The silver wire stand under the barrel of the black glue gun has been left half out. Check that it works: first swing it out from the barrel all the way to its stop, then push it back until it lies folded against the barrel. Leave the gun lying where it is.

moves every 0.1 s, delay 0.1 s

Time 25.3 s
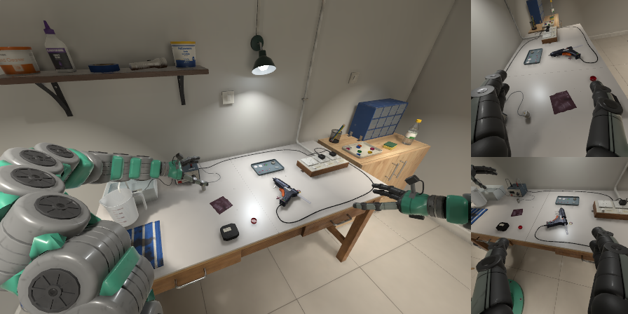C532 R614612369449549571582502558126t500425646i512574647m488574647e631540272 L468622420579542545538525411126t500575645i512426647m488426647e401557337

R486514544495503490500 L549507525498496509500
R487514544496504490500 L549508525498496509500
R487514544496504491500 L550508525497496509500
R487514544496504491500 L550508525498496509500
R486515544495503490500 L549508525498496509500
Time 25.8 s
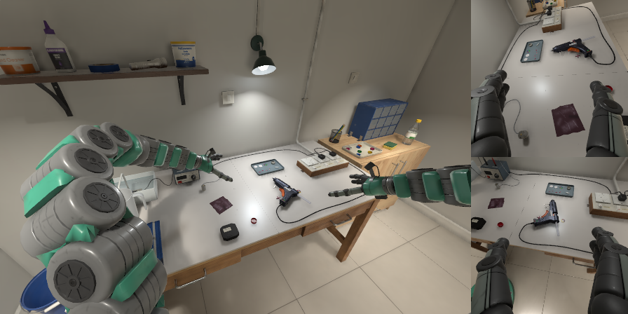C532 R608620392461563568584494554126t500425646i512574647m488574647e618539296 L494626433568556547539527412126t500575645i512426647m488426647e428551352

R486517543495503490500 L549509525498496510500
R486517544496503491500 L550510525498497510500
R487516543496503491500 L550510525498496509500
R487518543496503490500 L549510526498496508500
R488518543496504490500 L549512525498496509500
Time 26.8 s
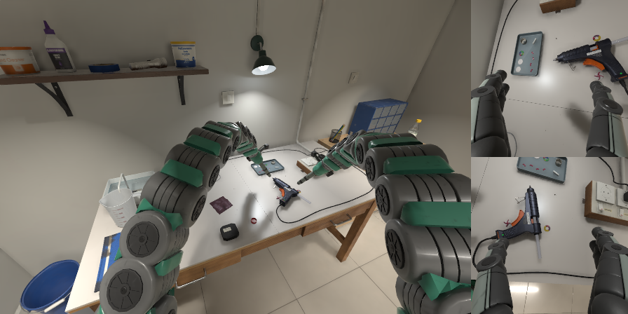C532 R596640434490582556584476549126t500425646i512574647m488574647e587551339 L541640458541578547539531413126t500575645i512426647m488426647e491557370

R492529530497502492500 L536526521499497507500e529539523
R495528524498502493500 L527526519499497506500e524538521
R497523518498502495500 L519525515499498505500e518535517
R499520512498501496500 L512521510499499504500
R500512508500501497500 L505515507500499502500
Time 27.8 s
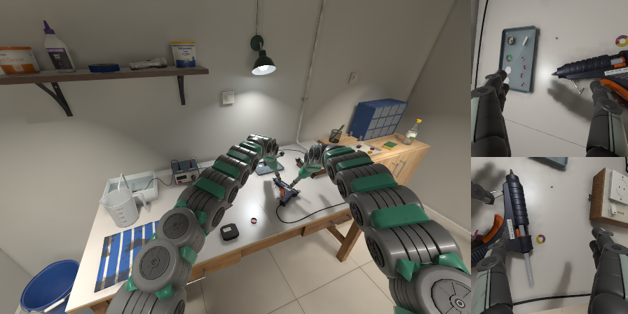C532 R593657449505586551582467548126t500425646i512574647m488574647e582574355 L557657469527585545539534414126t500575645i512426647m488426647e508584383

R500500500 L500500500
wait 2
R499507499499500500500 L499507500
R497514499 L498514500
R497515500 L498518500
R499512500500499499500 L499518500
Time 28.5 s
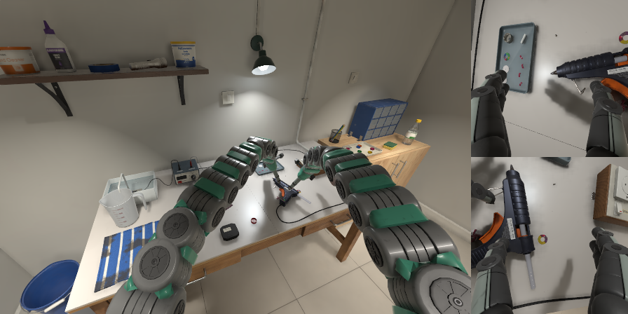C532 R592661448505586550582468548126t500425646i512574647m488574647e582575356 L557661469527585545539534414126t500575645i512426647m488426647e508585384

R500509499 L500517500
R500507499 L500515500
R500504500 L499512500
R500504500 L498509501
L497505504
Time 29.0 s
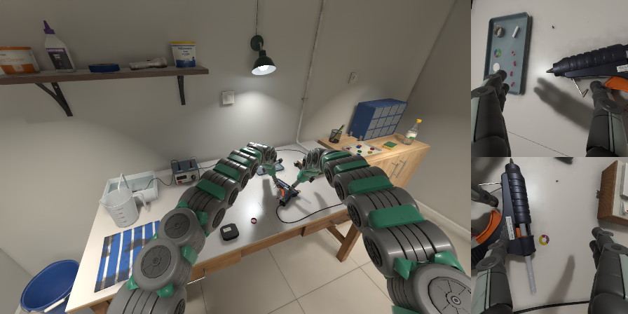C532 R592664449505587550581468549126t500425645i512574647m488574647e582578356 L557668469527585545539534414126t500575645i512426647m488426647e508590385

L495503506
L493502505
L491501503
L491500503
L492500503
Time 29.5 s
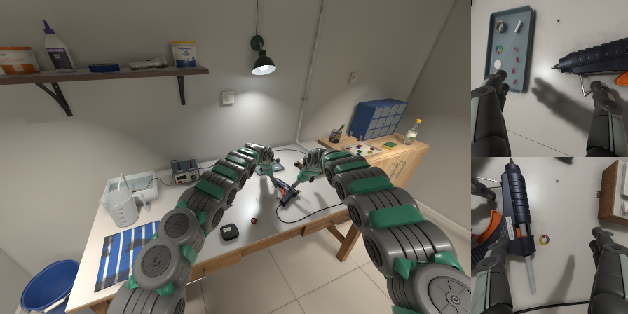C532 R592664449504587550581468549126t500425645i512574647m488574647e582578357 L553669471527585546539534414126t500576645i512426647m488426647e506591386

L494500503
L496500502
hold
Lt500498501
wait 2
L496498497501501501500t500497501
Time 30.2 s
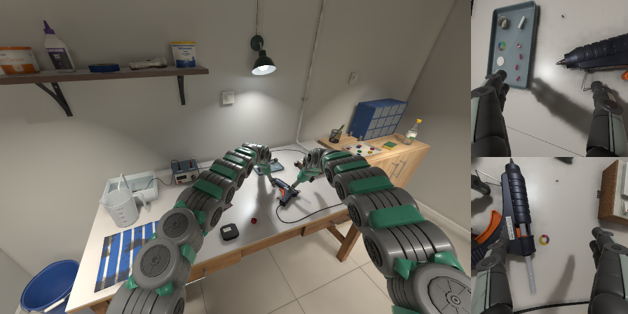C532 R592664449504587550581468549126t500425645i512574647m488574647e582578357 L551669472527585545539534414126t500576645i512426647m488426647e504591387

L491496494
L486495498500500500500
L483495505
L485496512t500501500
L492498516
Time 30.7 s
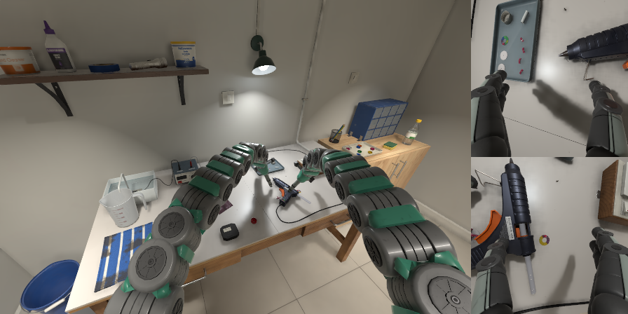C532 R592664449504587550581468549126t500424645i512574647m488574647e582578357 L545667472527585546539534414126t500574646i512426647m488426647e500588387

L500500517
R499504499500500499500 L507500515
Rt500501501 L511500508
R500503499 L512500500
L510500494
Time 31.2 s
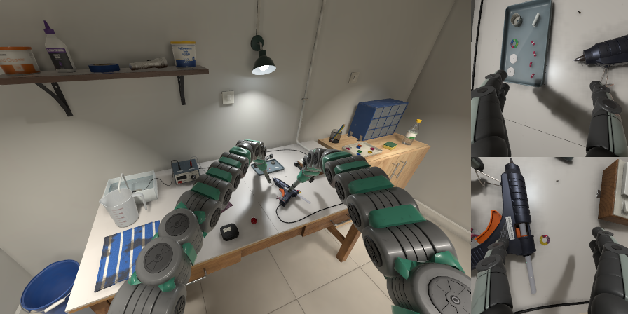C532 R592664448504587549582469549126t500425646i512574647m488574647e582578357 L547667479526585545538534414126t500575646i512426647m488426647e501596391

L507500489
L506500487t500501499
L506501488
Rt500500499 L508498492
L508500493t500502499
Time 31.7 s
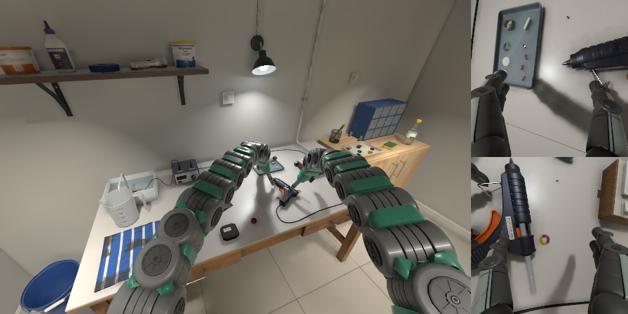C532 R592664448504587550582469548126t500425646i512574647m488574647e582578357 L550667474527585546539534414126t500574646i512426647m488426647e504591388

L508501494
L506501497
Rt500501500 L504501499
hold
R499503500 Lt500502499
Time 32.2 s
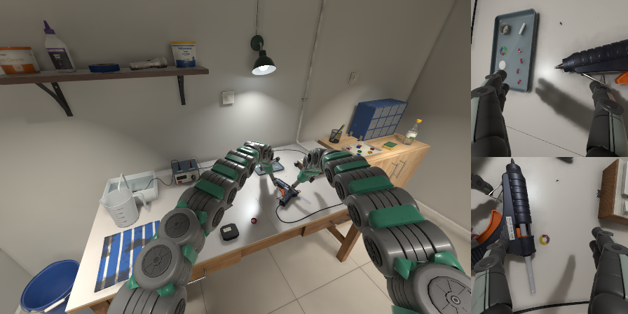C532 R592664448504587549581468549126t500425645i512574647m488574647e582578356 L554667472527585546538534414126t500575645i512426647m488426647e506591386

hold
Rt500500501
L501500500t500502500
L500500500
R500500500 L498498500t500501500
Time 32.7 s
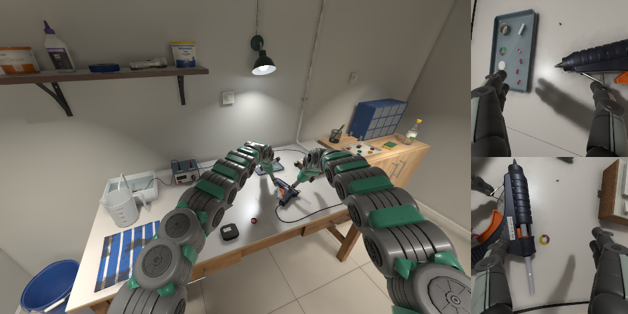C532 R592664448504587549581468549126t500425646i512574647m488574647e582578357 L554667472526585546538534414126t500576645i512426647m488426647e506591386

R500496499 L495495500
R500487498 L492487499
R500477495 L489479497t500499500
R502468489 L487470493
R503463483 L486462489
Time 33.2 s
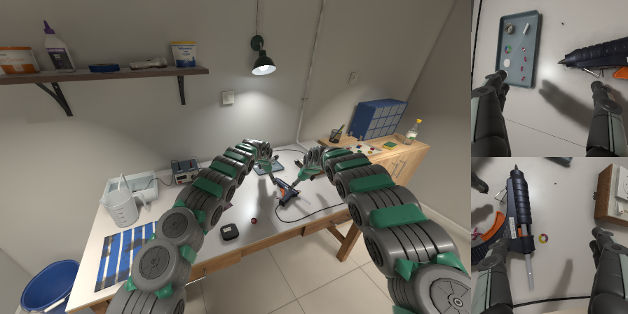C532 R592659447505587550581468549126t500425646i512574647m488574647e581574355 L551662471527585546539534414126t500576645i512426647m488426647e504585385

R505461476 L484459482
R506460471 L482461477
R507469468 L483466476
R504475471 L484472477
R504483477 L487482482
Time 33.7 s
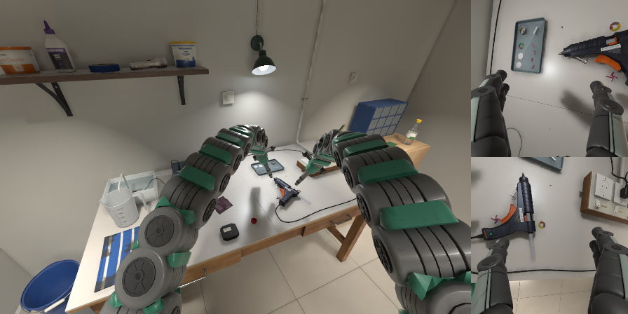C532 R595639434505586551581467548126t500425646i512574647m488574647e576554343 L542642462527584546539534414126t500575645i512426647m488426647e499563374

R503488483 L491486487
R503494489 L494494491
R501495494 L497495495
hold
L500499500
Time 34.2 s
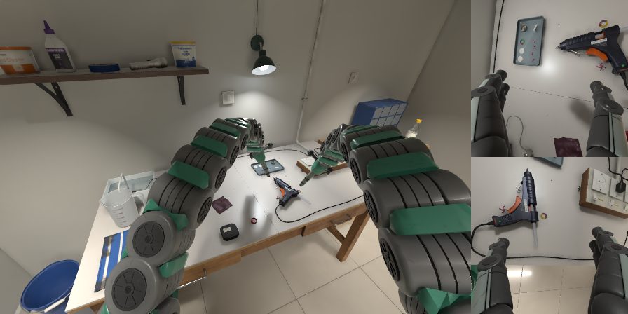C532 R596634426505586550581467548126t500425646i512574647m488574647e575547337 L537636455527585546539534414126t500575645i512426647m488426647e497554368

hold
hold
L500500500
hold
hold
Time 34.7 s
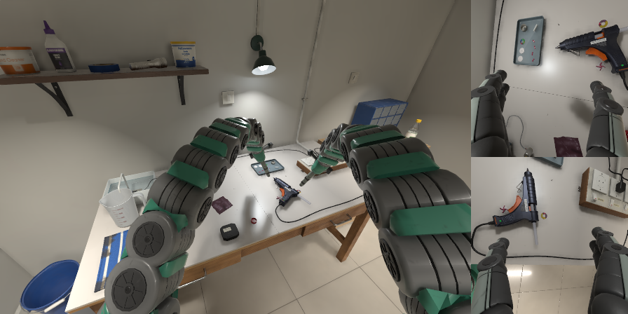C532 R596633426505587550581468549126t500425646i512574647m488574647e575547337 L537636455527585546539534414126t500575645i512426647m488426647e497554368

hold
hold
hold
hold
hold
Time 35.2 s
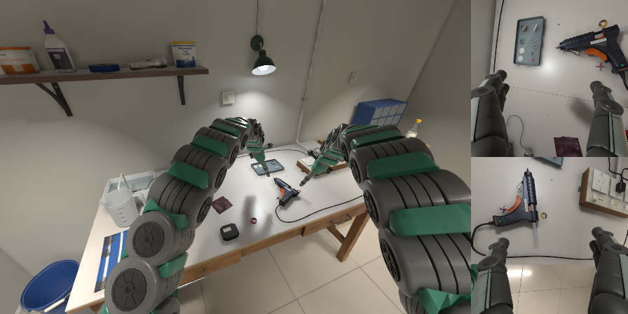C532 R596633426505587550581468549126t500425646i512574647m488574647e575547337 L537636455527585546539534414126t500575645i512426647m488426647e497554368

done
